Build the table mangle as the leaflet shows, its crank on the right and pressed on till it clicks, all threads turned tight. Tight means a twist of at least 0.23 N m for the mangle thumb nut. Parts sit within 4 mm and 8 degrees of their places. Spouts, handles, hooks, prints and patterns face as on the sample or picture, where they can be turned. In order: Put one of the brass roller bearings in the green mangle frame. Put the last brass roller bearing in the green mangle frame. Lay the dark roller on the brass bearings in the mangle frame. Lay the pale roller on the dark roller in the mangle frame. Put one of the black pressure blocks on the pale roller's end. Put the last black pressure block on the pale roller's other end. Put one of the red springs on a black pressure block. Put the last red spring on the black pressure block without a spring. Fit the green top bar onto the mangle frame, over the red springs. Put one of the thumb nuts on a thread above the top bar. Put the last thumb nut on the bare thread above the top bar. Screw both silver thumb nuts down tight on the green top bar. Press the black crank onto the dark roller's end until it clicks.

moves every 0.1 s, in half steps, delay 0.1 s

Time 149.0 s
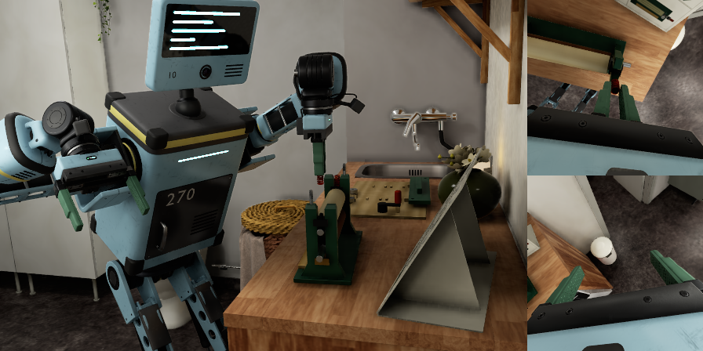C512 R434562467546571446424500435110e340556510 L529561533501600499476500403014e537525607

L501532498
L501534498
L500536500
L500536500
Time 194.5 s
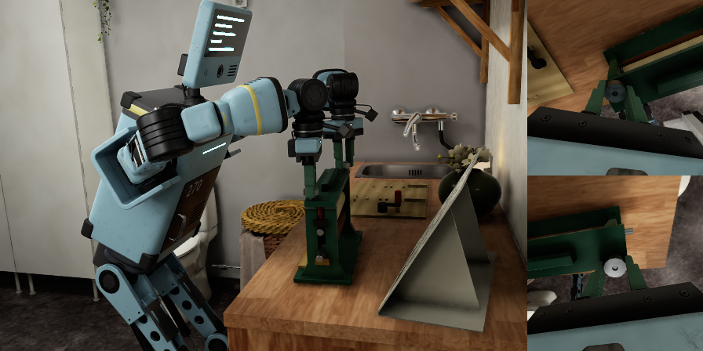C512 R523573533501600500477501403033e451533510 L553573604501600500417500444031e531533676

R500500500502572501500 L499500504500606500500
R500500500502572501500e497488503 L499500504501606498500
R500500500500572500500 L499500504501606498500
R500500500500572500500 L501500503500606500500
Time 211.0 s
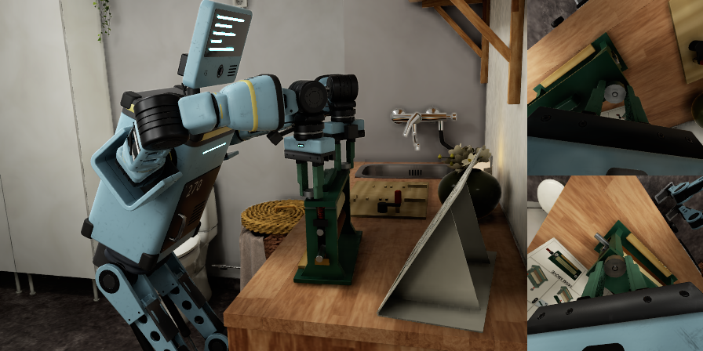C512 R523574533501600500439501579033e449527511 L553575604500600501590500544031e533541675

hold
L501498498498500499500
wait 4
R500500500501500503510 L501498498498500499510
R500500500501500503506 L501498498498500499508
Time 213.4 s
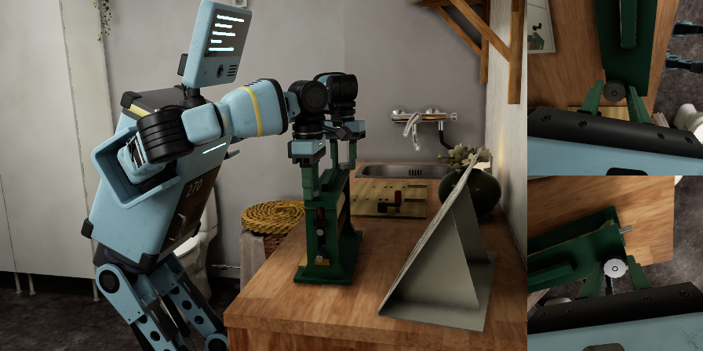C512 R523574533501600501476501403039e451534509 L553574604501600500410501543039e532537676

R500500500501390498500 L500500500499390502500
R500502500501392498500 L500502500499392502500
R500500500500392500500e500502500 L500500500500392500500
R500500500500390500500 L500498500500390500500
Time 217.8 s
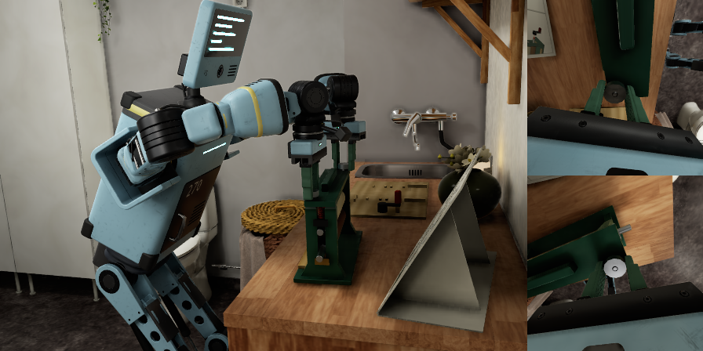C512 R523574533501600500453501412033e451534510 L553575604500600499423500563032e532538676

R500500500500610500500 L501498503501612496500
R500500500500610500500 L501498503499610497500e500498504
R500500500499610502500 L501498503499610497500
R500500500499608502500e498484506 L501498503498608499500
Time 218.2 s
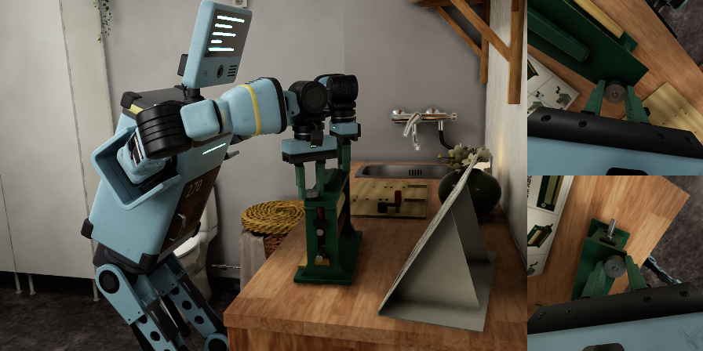C512 R523574533501600501403501475033e450531510 L552575604500600500495500600032e532539676

R500500500501608503500 L500498500498608499500
R500500500501610503500 L500498500498610499500
R500500500501610503500 L500498500498610499500
R500500500501584503500 L500498500500584500500
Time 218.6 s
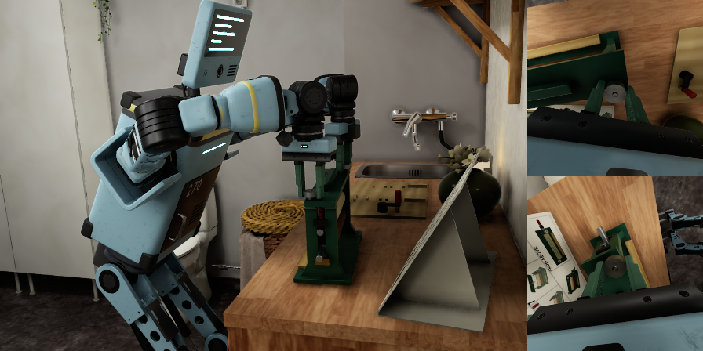C512 R523574533501600500416501554033e449528511 L553575604501600500570499572032e533540676

R500500500501542503500 L500498500500542500500
hold
hold
hold
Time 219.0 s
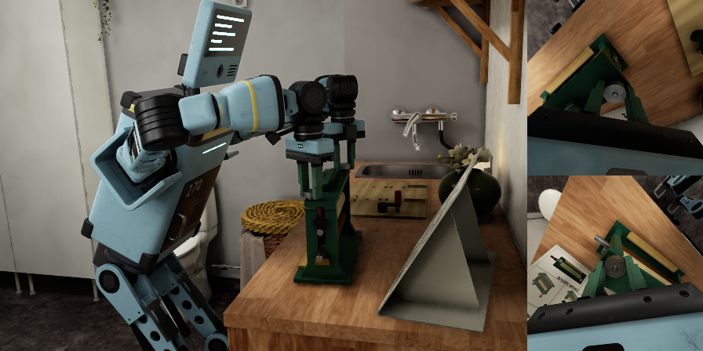C512 R523574533501600500443501582033e449528511 L553575604501600500592499540032e533541676

hold
L500496500
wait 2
R500500500502498501510 L498496499500500500510
R500500500502498501506 L498496499500500500506
L500498500
hold
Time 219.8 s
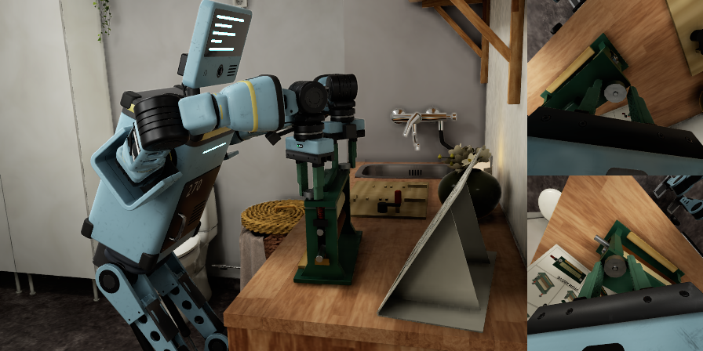C512 R523574533501600500442500582041e449528511 L552574604501600500592499540038e533541676

R500500500500476500500e501496503 L500502500500482500500
R500500500500432500500 L500500500500450500500
R500500500500402500500 L500500500500428500500
R500500500500392500500 L500500500500422500500
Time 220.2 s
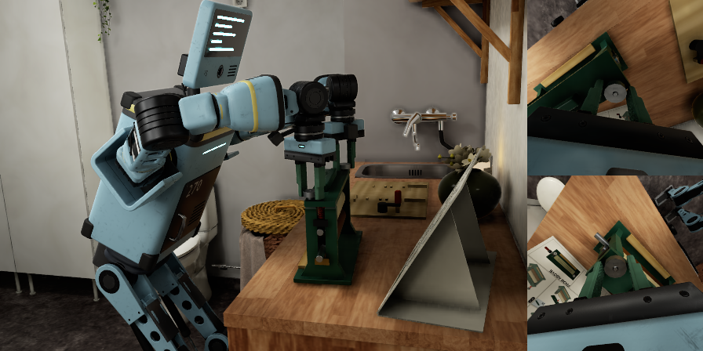C512 R523574533501600501425500566039e449528511 L553574604501600500583499555038e533541676

R500500500501390498500e501508496 L500500500499422502500
R500500500501392498500 L500500500499422502500
R500500500501390498500 L500500500500420500500
R500502500500390500500 L500502500500420500500
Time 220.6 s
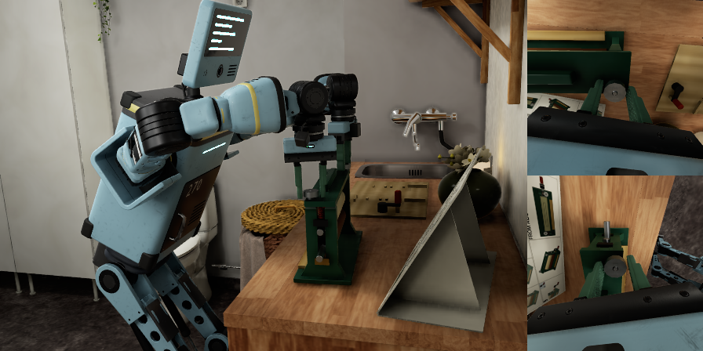C512 R523574533501600501400501490039e450530510 L553574604500600500538500592038e533540676

R500500500500390500500 L500500500500420500500
R500500500501392498500e501506498 L500500500500422500500
R500500500501392498500 L500498500500422500500
R500498500499392497500 L500498500500422500500
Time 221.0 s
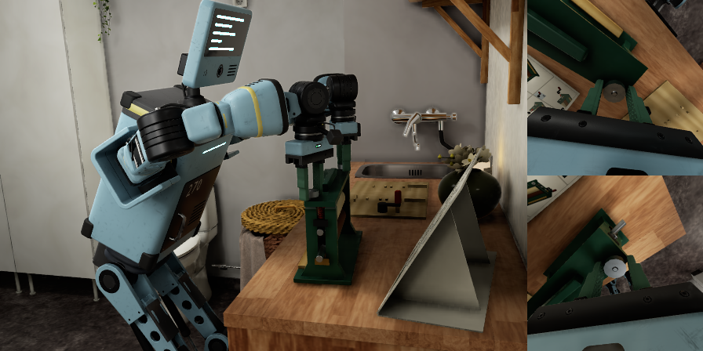C512 R523575533500600501440501420039e451533510 L553575604501600500479500598038e533539676

R500500500499390497500 L500500500500420500500
R500500500500390500500e503506499 L500502500499420502500e497490503
R500502500500390500500 L500500500499420502500
R500500500501392498500 L500498500500422500500
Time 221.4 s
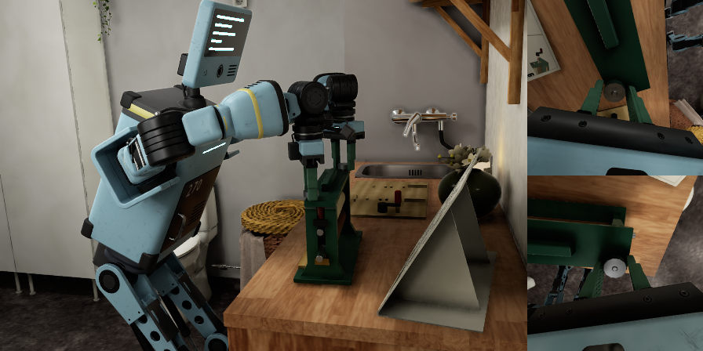C512 R523575533500600501517501401039e451535509 L552575604500600500428500569038e532538676

R500500500501392498500 L500500500500422500500
R500500500500390500500e500502500 L500500500500420500500
R500500500500390500500 L500500500500420500500
R500498500500392500500 L500500500500422500500
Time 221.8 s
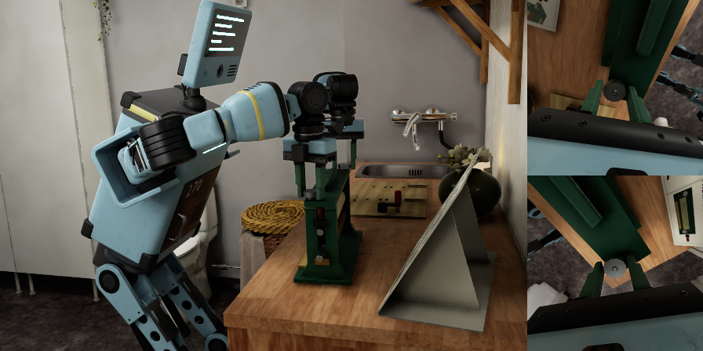C512 R523575533501600501584500446039e452537509 L553574604500600500401500516038e532536676

R500500500500392500500 L500500500500422500500
R500500500501390498500 L500500500500420500500
R500500500501392498500e503506499 L500500500500422500500
R500500500500392500500 L500500500500422500500
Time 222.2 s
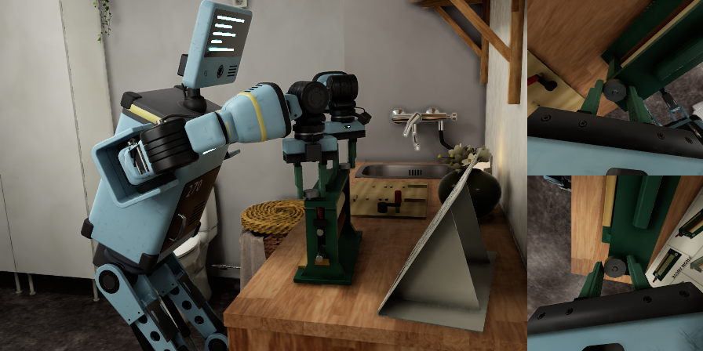C512 R523574533501600501597499524039e453539509 L553574604501600500409500458038e532535677

R500500500500390500500 L500500500500420500500
R500502500500390500500e498502499 L500502500500420500500
R500500500501392498500 L500500500500422500500
R500500500501392498500 L500500500500422500500
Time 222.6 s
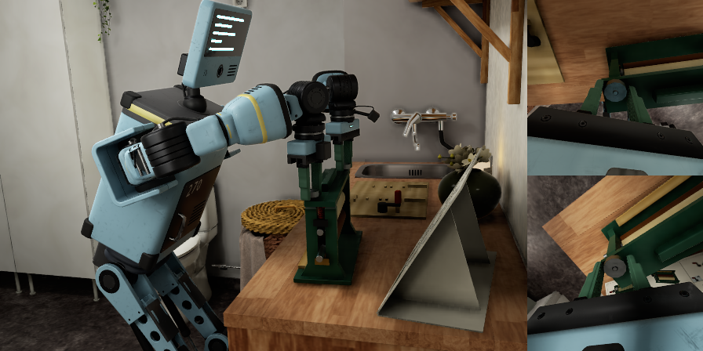C512 R523574533500600501548499588039e453540508 L553574604501600500449500414038e531534677

R500500500500416500500 L500498500500438500500
R500500500500460500500 L500500500500470500500
R500500500500488500500
R500500500
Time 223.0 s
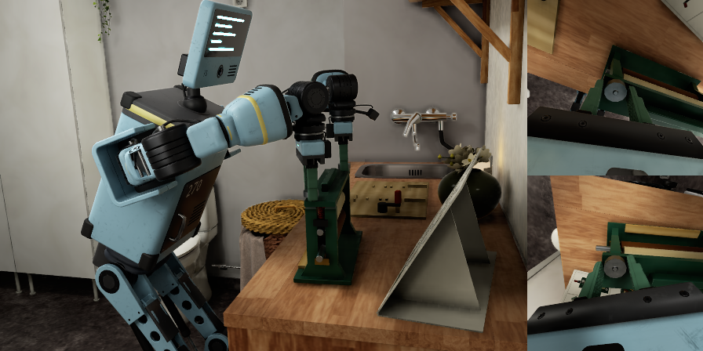C512 R523574533501600501492499600039e453542508 L553574604501600500489500401038e531533677

hold
hold
R500500500500502500487 L500500500500500500487
hold
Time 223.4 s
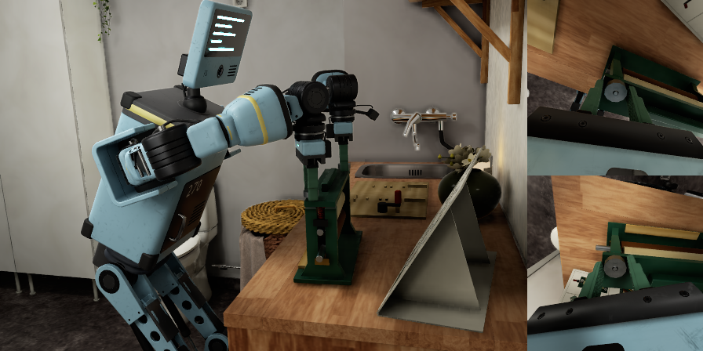C512 R523574533500600501491499600039e453542508 L553574604501600500489500401038e531533677

hold
hold
R500500500500524500500 L499500502500516500492
R500500500500566500494 L499500502500542500500
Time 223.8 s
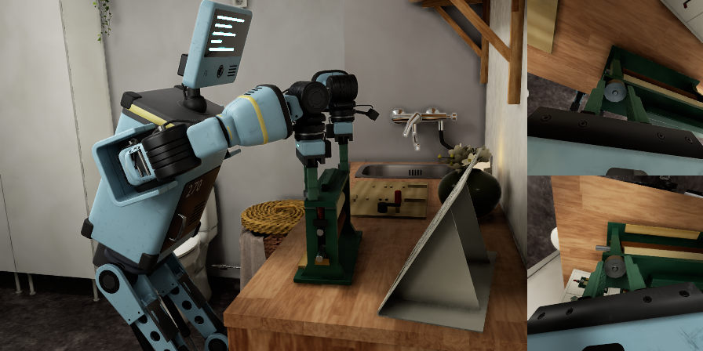C512 R523574533500600501494499600031e453542508 L553574604501600500488500401033e531533677

R500500500500596500500e494490500 L499500502500558500500
R500500500499604502500 L500500500500564500500
R500500500499606502500 L500500500500566500500
R500500500499606502500 L500500500500566500500
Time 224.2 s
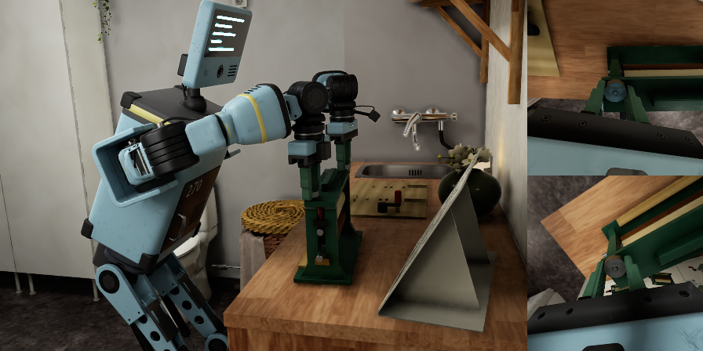C512 R523574533501600501559499580031e453540508 L553574604501600500448500415033e531534677

R500500500499606502500e499490502 L500500500500566500500
R500500500501606503500 L500500500500566500500
R500500500501606503500 L500500500500566500500
R500500500501606503500e499486504 L500500500500564500500
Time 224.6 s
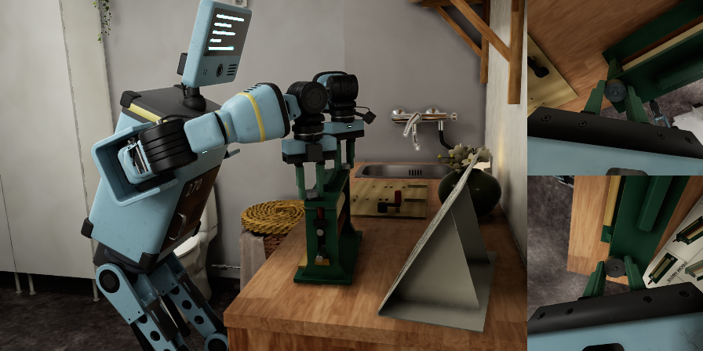C512 R523574533502600501599498513031e452539508 L553574604500600500413500451033e532535677

R500500500501608503500 L500500500501564498500
R500500500501608503500 L498498499501564498500
R500500500501606503500 L498498499501566498500
R500500500501606503500 L498498499501566498500
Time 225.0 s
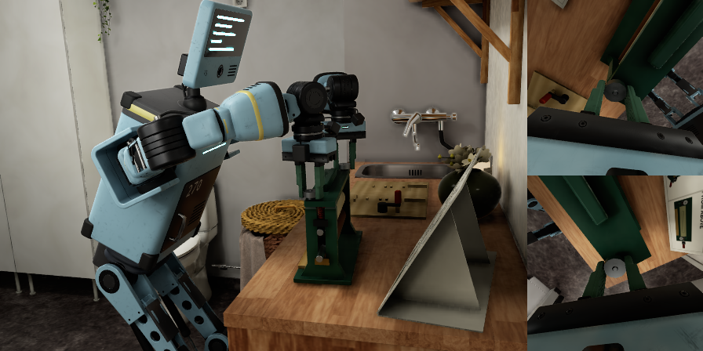C512 R523575533502600500578499438031e451537509 L553575604500600500400500497033e532537676

R500500500503608503500e500486504 L498498499501566498500
R500500500503606503500 L498498499499564497500
R500500500501606503500 L498498499499564497500
R500500500502606501500 L498498499498566499500
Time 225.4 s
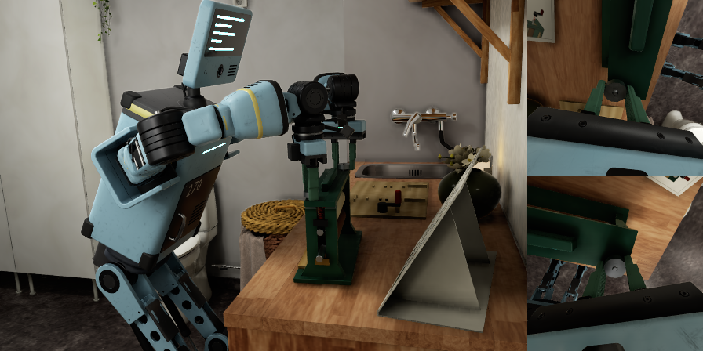C512 R523575533501600500509500400031e451535509 L553575604500600500411500545033e532538676

R500500500502606501500e497488503 L498498499498566499500
R500500500502608501500 L498498499498566499500
R500500500502606501500 L498498499499564497500
R500500500502606501500 L497498501498566499500
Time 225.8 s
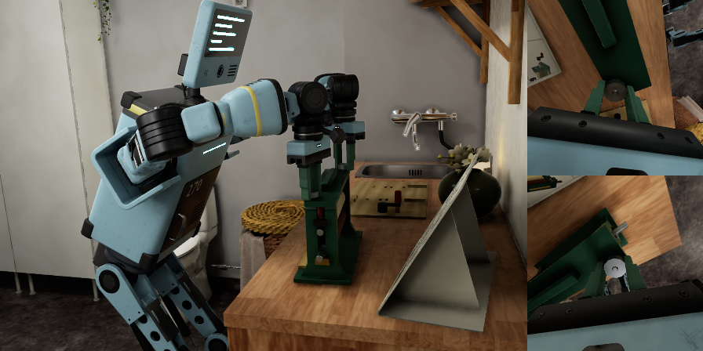C512 R523575533501600500435500424031e451533510 L553575604500600500443500582033e532539676

R500500500502594501500 L497498501498562499500
R500500500502570501500e499490504 L497498501498552499500e502496505
R500500500502552501500 L497498501498546499500
R500500500502546501500 L497498501498546499500
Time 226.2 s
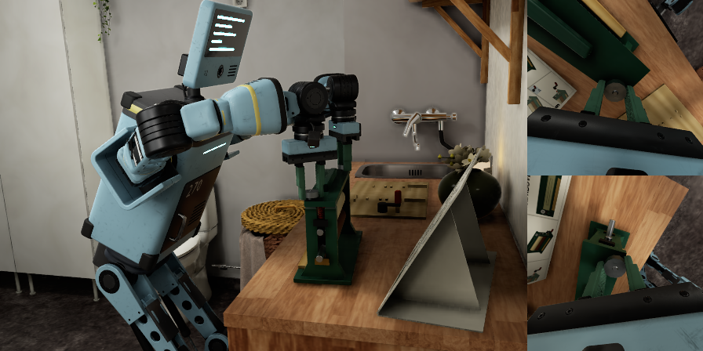C512 R523575533501600500403501477031e450531510 L553575604501600500482500598033e532539676

R500500500502546501500 L497498501500548500500
R500500500502546501500 L497498501500548500500
R500500500502540501500 L497498501500540500500
R500500500500492500500 L500500500500492500500
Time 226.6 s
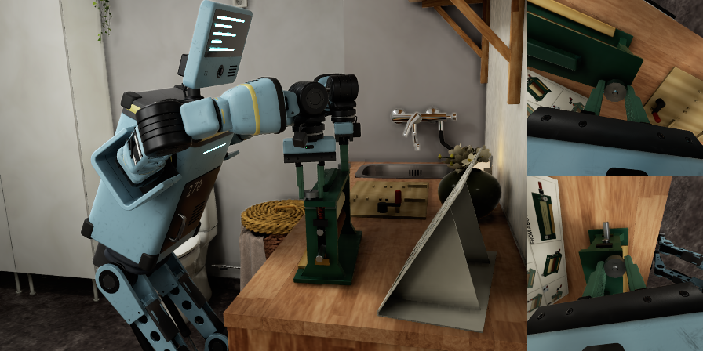C512 R523575533501600500400501509031e450530510 L553575604501600500515500599033e532539676

hold
hold
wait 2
R500500500500498500500 L500500500500504500500
L500500500500508500500
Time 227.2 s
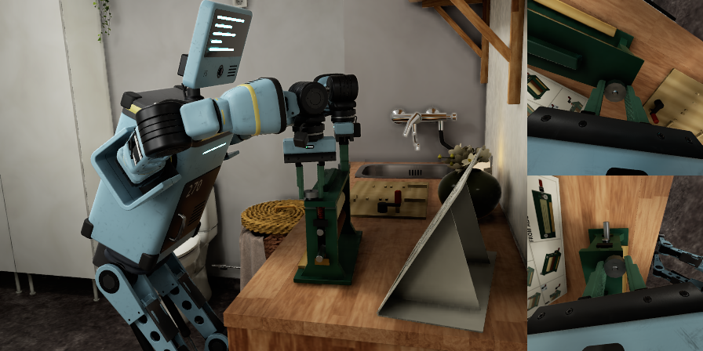C512 R523575533501600500400501503031e450531510 L553575604501600500509500600032e532539675

hold
L500500500500508500500
hold
hold
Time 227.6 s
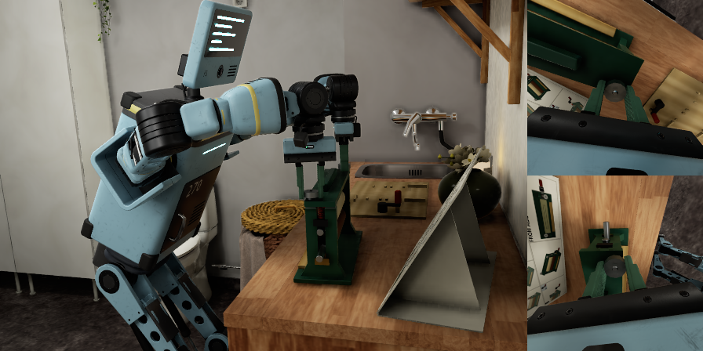C512 R523575533501600500400501503031e450531510 L553575604501600500510500599032e532539675

R500500500500502500500
R500500500500506500500
hold
hold
R500500500500502500515 L500500500500502500514
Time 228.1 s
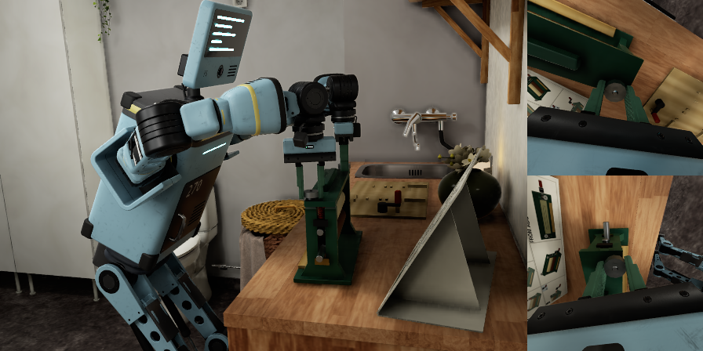C512 R523575533501600500400501504031e450531510 L553575604501600500510500599032e532539675

R500496500500500500500 L500498500
R500484500 L500484500500500500500
R500468500500498500500 L501468503e492474499
R500456500500490500500 L501456515500496500500e491460512
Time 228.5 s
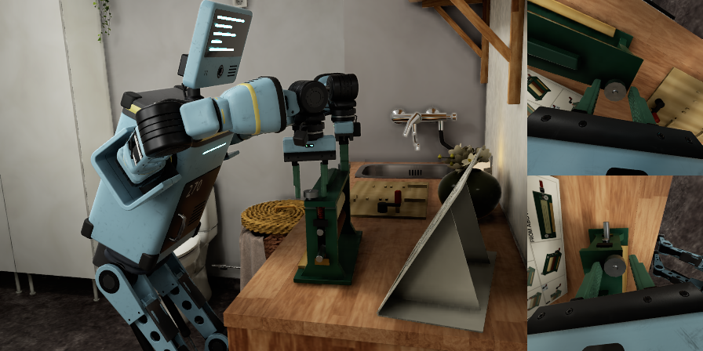C512 R523573533501600500400501504046e450530511 L553573604501600500510500599046e532539675

R499450502500482500514 L500452534500488500500e496456528
R499466502500474500500 L500468564500478500500e505462566
R502486501500466500500 L499488589500470500500e513476597
R502494501500464500500 L500498604500464500500e515492610
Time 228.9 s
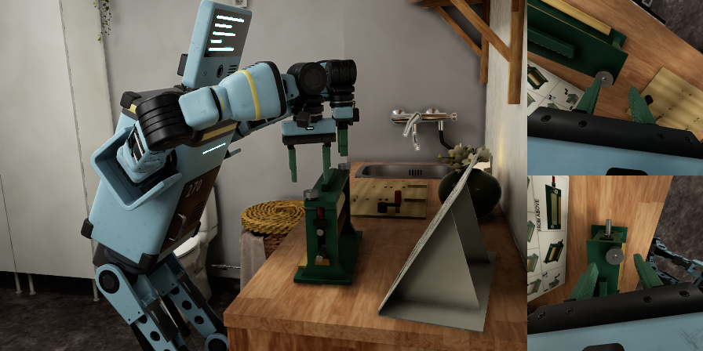C512 R523564533501600500400501491060e451527512 L553565611501600500501500600046e532530683

R500496500500464500500 L499500606499462502500e510498606
R500496500500464500500 L498498604499464502500
R500496500500464500500 L498496604502464501500
R500496500500464500500 L498498604502464501500
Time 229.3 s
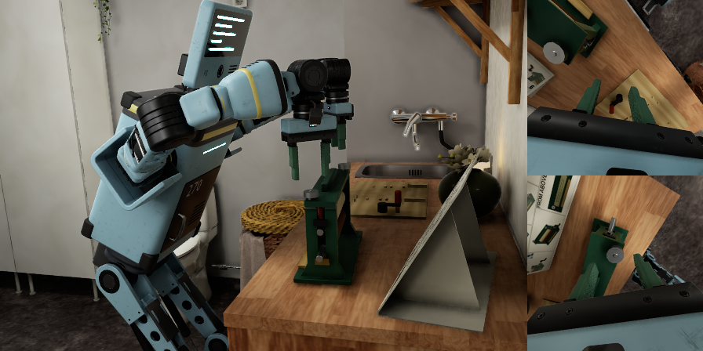C512 R523563533501600500407501464060e451528512 L552564634501600499474501597046e534529707

R500494500501464498500 L500498604502464501500
R500496500501464498500 L499498606500464500500
R498496499500464500500 L500498604500464500500e470506591
R500496500500464500500 L500498604501464503500e466508586
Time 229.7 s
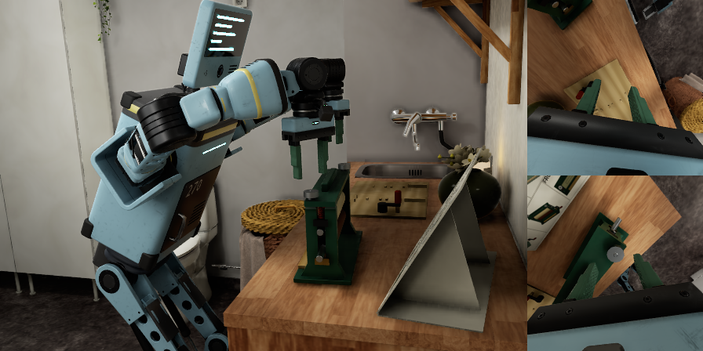C512 R523562533501600501420502440060e451529512 L552564657501600500449501586046e530531728

R500496500500464500500 L499498602501464503500e463514582
R500496500500466500500 L500498604500464500500e460518579
R500496500498472499500 L500498604500464500500e454518577
R500498500498482499500e499494502 L500498604502464501500
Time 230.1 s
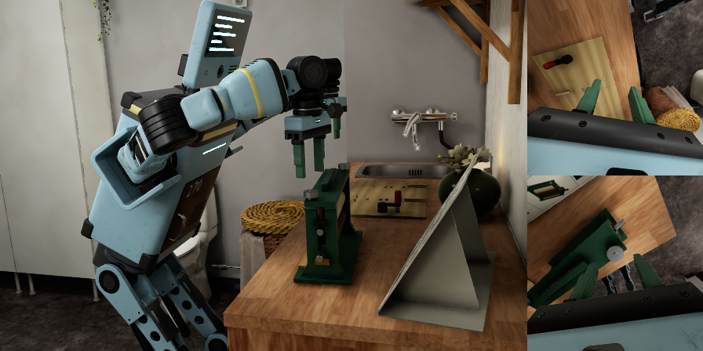C512 R523561533501600501439502420060e452529512 L552563680501600500427501568046e522534747

R500498500500488500500 L500498604502464501500
L500496604500464500500
L499498602500464500500
L500498592501468498500
